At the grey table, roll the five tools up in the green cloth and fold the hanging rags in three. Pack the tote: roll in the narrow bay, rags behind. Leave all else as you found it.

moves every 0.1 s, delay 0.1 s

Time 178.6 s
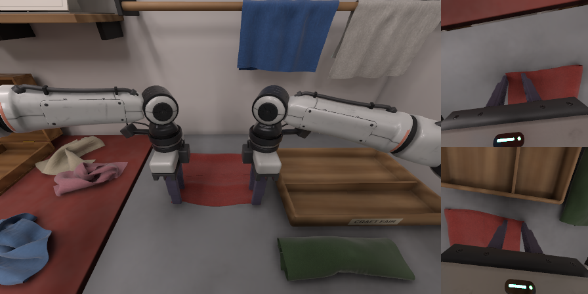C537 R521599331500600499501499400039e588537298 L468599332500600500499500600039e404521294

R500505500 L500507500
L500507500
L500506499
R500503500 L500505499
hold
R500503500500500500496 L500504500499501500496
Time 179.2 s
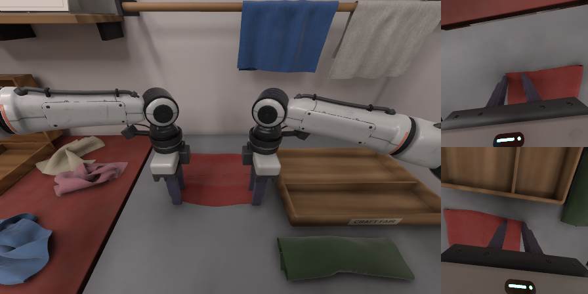C536 R521600331500600500501500400039e588537298 L468600332500600500499500600039e404521295

R500503501 L500504501
R500502502499500500493 L500504502499500500493
R500502503499500500504 L500504503500500500504
R500503503500500500495 L500504502500500500495
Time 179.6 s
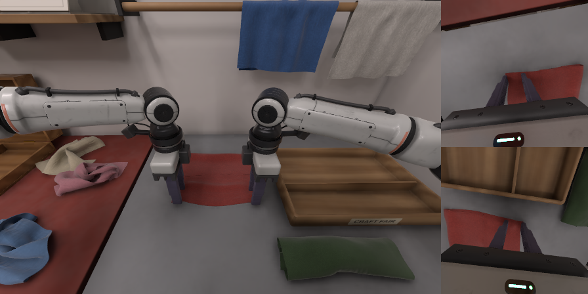C536 R521600331500600499501500400032e588537298 L468600333500600500499500600032e404522295

R500503503 L500504502
R500503503500500500493 L500504503499500500493
R500503503 L499504503
R500503503499500500493 L499504503500500500494
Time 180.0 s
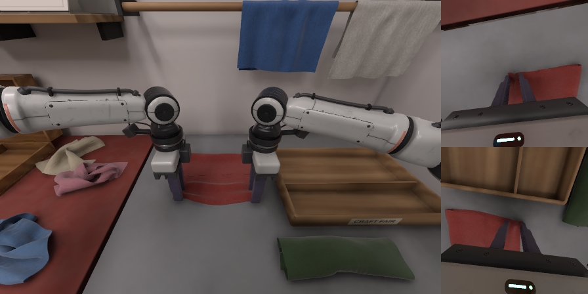C536 R521600333500600500501500400025e588538298 L468600333500600500500500600025e405522295

R500503503 L499504503
R500503503500500500497 L499504503500500500496
L499504503
R501503503500500500496 L499504503499500501496
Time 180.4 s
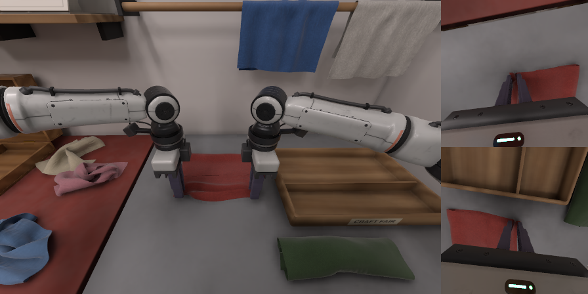C536 R521600333500600500501500400016e587538298 L468600334500600500500500600015e405522295

R501504503 L499504503
R500504503500500500497 L499504503500500500497
R500503503 L499504503
R501503503499501500497 L499505503500499500497
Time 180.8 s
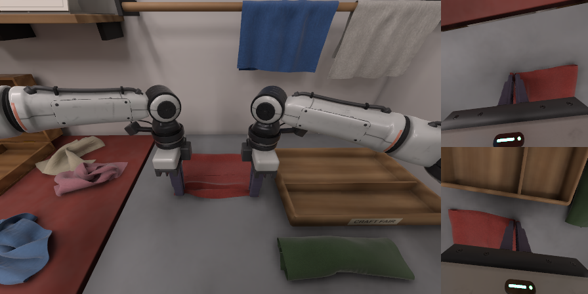C536 R521600334500600500501500400008e587538299 L468600335500600500500500600007e405522296

R501503504 L499504503
R500503503500500500497 L499505502
L499505502
L499505501500500500497
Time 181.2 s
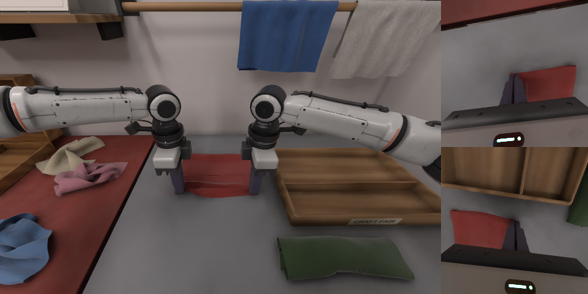C536 R521600335499600500501500400002e586538299 L468600336500600500499500600003e406522296

R501504501500500500504
hold
L499504501499500501504
hold
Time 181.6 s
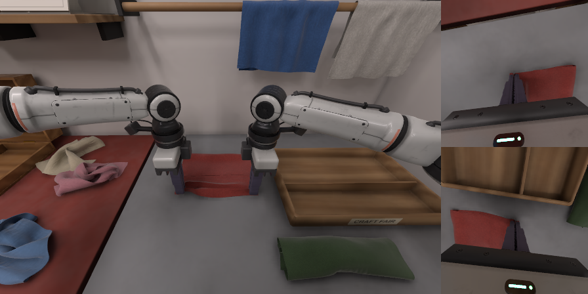C536 R521600335499600500501500400003e587538299 L468600336501600500499500600002e405522296

hold
L499504500500500500500
hold
hold
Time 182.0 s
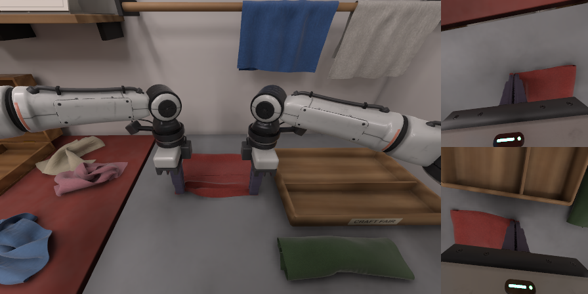C536 R521600335499600500501500400003e587538299 L468600336500600500499500600002e406522296

R501501501 L499501500
R501497501 L500497501500500499500
R501491502500500501500 L500492502
R501486503500500502500 L500487502500500498500
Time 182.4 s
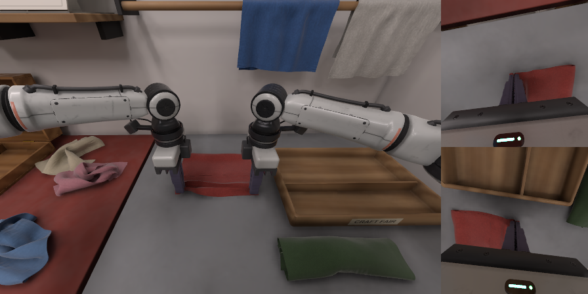C537 R521599335499600500501500400003e587537298 L468599336501600500500500600002e405522295

R501486503 L501485502
R501487504500501501500 L501486504500500499500
R501487506 L500487506
R500487508 L500488507
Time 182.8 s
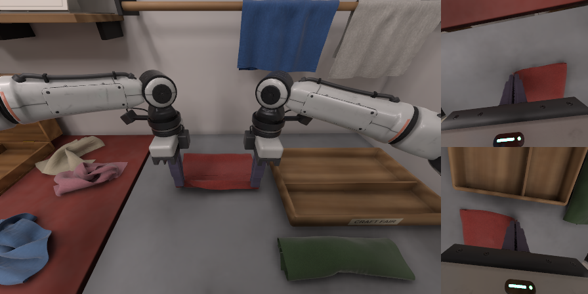C537 R522593337497600500500500400003e587535298 L469593338503600500500500600002e405520295

R500489509 L500489509499500500500
R500490510499500499500 L500490511
R500492512 L500492512
R500493513499500500500 L500494513500500500500
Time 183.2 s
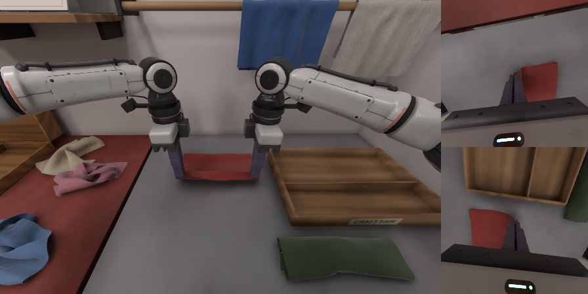C537 R522588341497600499500499400003e584533299 L469588342503600499500501600002e407519295

R500496513 L500497513499500500500e509498503
R500499514 L500499514e511498504
R500501515500500500500 L500500515
R500502515 L500502514500500500500
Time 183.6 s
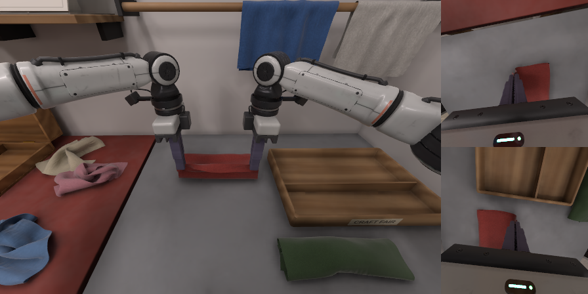C537 R522587347497600498500498400003e580532300 L469587348503600497500503600002e412519297

R500502514500500500500 L500503514
R500503514 L499503514
R500503514499500500500 L500503514499500500500
R500504514 L500503514
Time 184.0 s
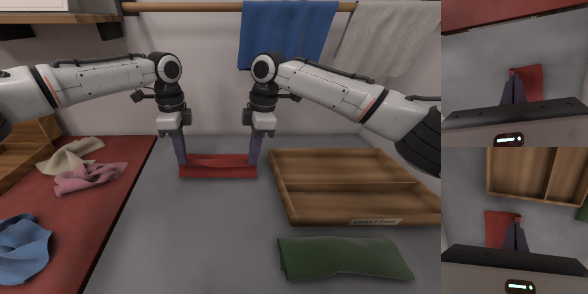C537 R521588354497600497500497400003e575532302 L468588354504600497500503600002e416521299

R500506514 L500505514
R500507513500500500500 L500507513500500501500
R500508512499500500500 L500508512
R500509511 L500509511499500500500
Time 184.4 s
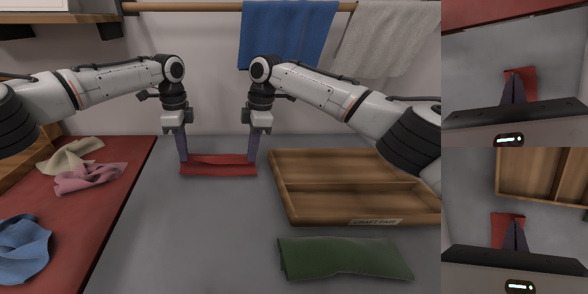C537 R521590359497600495501495400003e569533303 L469590360503600495500505600002e423523301

R500510510 L499510510
R500511510 L500511509
R500511508 L500511508
R500510506 L500510506
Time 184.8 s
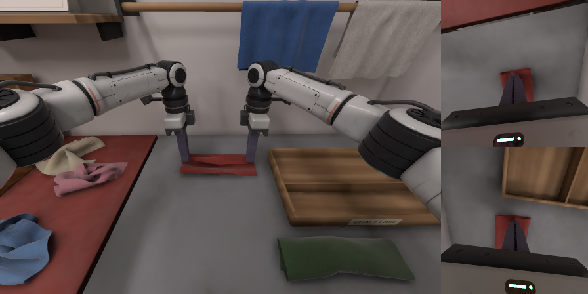C537 R522595364497600495501495400003e562535304 L468595365503600494500506600002e430528303

R500507504 L500508504
R500505502 L500506503
R500503501
hold
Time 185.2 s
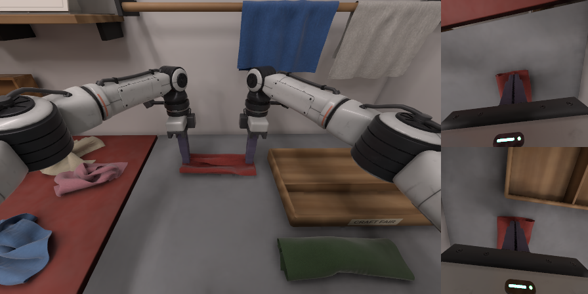C537 R521598365497600495501495400003e561536304 L468598366503600495500505600003e431529303

hold
R500500504499500500515 L500501503500500500515
R500499507 L501500506
R500499505
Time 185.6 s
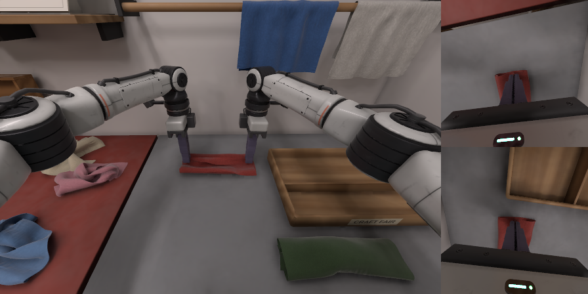C537 R521598367497600494500494400003e557535304 L469598367504600495500505600006e434530303

L500500501
hold
L500500501
R500498502501500500500 L500498502501500500500
R500496504502500500500 L500496504
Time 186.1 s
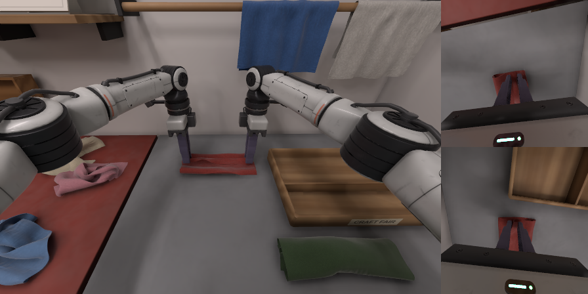C537 R522598367497600494501494400018e556535304 L468598368503600495500505600018e434530303

R499494506503500500500 L500494507503500500500
R500493509504500500500 L501493508505500500500
R500494510506500500500 L500494510506499500500
R500495510507500500500 L500495511507500500500
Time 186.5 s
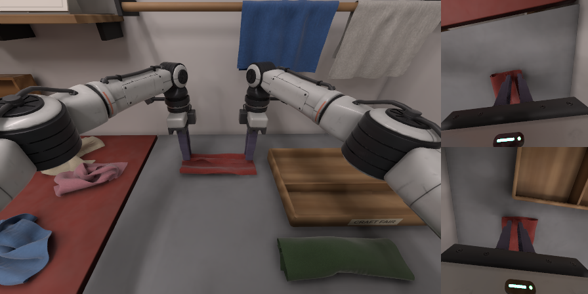C537 R521595371497600500501500400018e558534304 L469595371503600500499500600018e433528303

R500496510508500500500 L500495510508500500500e488491499
R499495510507500501500e512495499 L499495510507500500500
R500495509506500501500 L500495509506500500500
R501496509505500500500 L500496508505500500500
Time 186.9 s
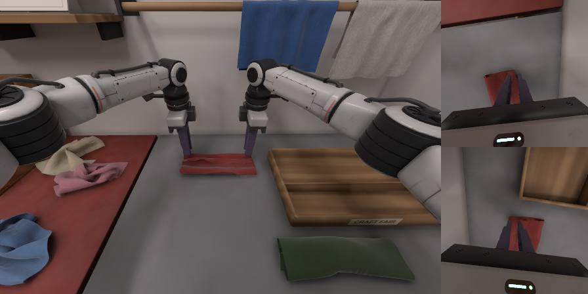C537 R521593374497600509501509400018e562533304 L469593375503599510499490600018e430526303

R500497506503500500500 L500497506
R500496504503500500507 L500496504503500500506
R502491500508500500500 L502491498508500500500
R504484494513500500512 L503484493513500500512
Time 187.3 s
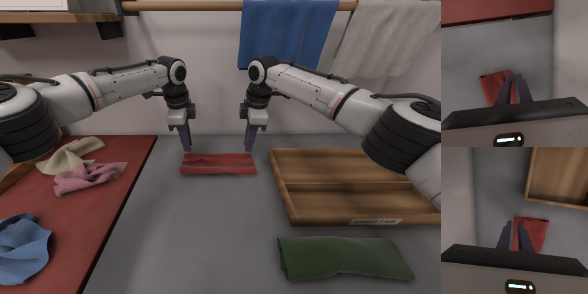C537 R521591377496599515501515401018e564532303 L469591377503599515499485599018e429525302

R505479490516500500500 L504480489516500500500
R504480490516500500500 L505480488516500500500e470478486
R502487493510500500500 L504487491511500499500e482484490
R500495497 L503495496
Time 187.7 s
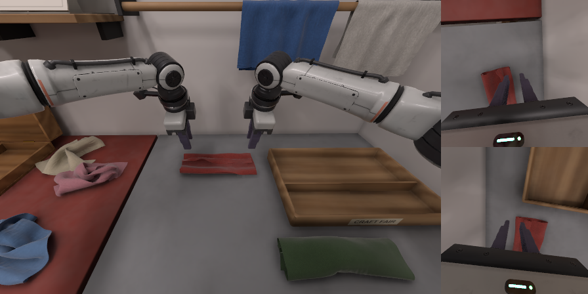C537 R524582374497592539500539408030e583529299 L470582373503592540499460592030e412515296

R499500500500499500500
hold
hold
hold
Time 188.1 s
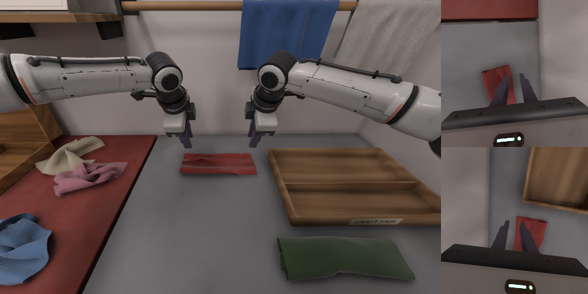C537 R523582373497591540501540408030e584528299 L471582373503591541499459591030e412515296

R504499500502500500503 L502502496498501500494
R509496500505500500505 L504504491495501500500
R513494501508500500500 L506507487493500500493
R516492501510500501505 L507510485492500500493
